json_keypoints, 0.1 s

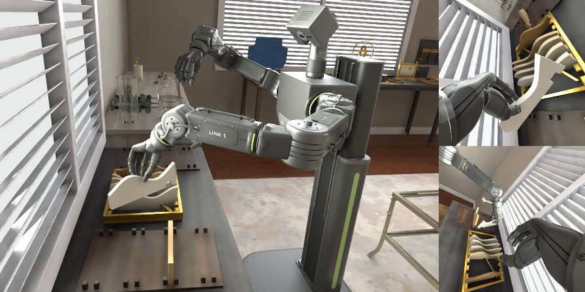R 499 -55 1123, 16 23 -96, 55 79 28, 26, tips 13 20 104, 18 59 105, 3 59 105, -11 59 102, -23 60 92. L 648 262 925, 30 20 -93, -50 87 2, 7, tips 12 -27 104, 18 -47 106, 3 -46 105, -11 -47 102, -23 -42 91. Base. Camera 619 1086 1331, -19 -91 -36, -98 18 6
{"right": {"points": [480.3, -82.0, 1238.2, 486.6, -72.6, 1116.6, 511.8, -36.5, 1129.3], "thumb": [12.6, 20.4, 104.4], "index": [18.1, 59.0, 105.4], "middle": [3.0, 58.9, 105.5], "ring": [-10.7, 59.2, 102.3], "little": [-23.1, 60.3, 92.1]}, "left": {"points": [612.1, 237.9, 1036.7, 641.2, 273.5, 925.0, 654.8, 249.9, 924.3], "thumb": [12.0, -26.6, 104.1], "index": [17.6, -46.5, 105.8], "middle": [3.4, -46.5, 105.2], "ring": [-11.1, -46.8, 101.5], "little": [-22.8, -42.4, 91.5]}, "base": [0.0, 0.0, 0.000]}

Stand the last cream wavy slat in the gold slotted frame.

{"right": {"points": [480.0, -82.2, 1237.9, 486.6, -72.8, 1116.2, 511.8, -36.5, 1129.1], "thumb": [12.4, 19.5, 104.9], "index": [18.1, 59.2, 105.5], "middle": [3.4, 59.4, 105.7], "ring": [-10.7, 59.5, 102.0], "little": [-23.1, 60.5, 92.1]}, "left": {"points": [605.7, 228.7, 1036.4, 644.3, 254.6, 925.4, 650.6, 235.7, 924.9], "thumb": [12.4, -41.1, 99.3], "index": [16.6, -37.5, 101.5], "middle": [3.8, -41.3, 102.8], "ring": [-11.0, -46.1, 101.3], "little": [-22.8, -43.0, 91.5]}, "base": [0.0, -0.1, 0.000]}
